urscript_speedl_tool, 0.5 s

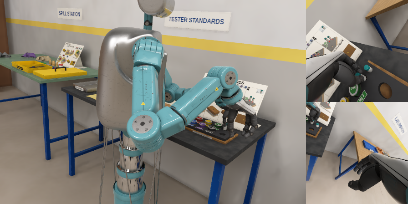R 316 325 750, 0 100 0, 97 0 24, 34, tips 15 23 125, 21 71 126, 4 72 125. L 447 483 1233, -1 100 5, -85 2 -52, 8, tips 15 -33 124, 21 -53 125, 4 -59 126. Base. Camera 548, 2 30 95, 100 -8 0

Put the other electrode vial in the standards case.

speedl(in_tool([0.000, 0.000, 0.000, 0.00, 0.00, 0.00]), a=5) # right
rq_move(165) # right
set_thumb([0.000, 0.000, 0.000]) # right
set_index([0.000, 0.000, 0.000]) # right
set_middle([0.000, 0.000, 0.000]) # right
speedl(in_tool([0.001, 0.001, 0.015, 0.00, 0.00, 0.00]), a=5) # left
rq_move(255) # left
set_thumb([0.000, 0.000, 0.000]) # left
set_index([0.000, 0.000, 0.000]) # left
set_middle([0.000, 0.000, 0.000]) # left
set_base([0.000, 0.000, 0.000])
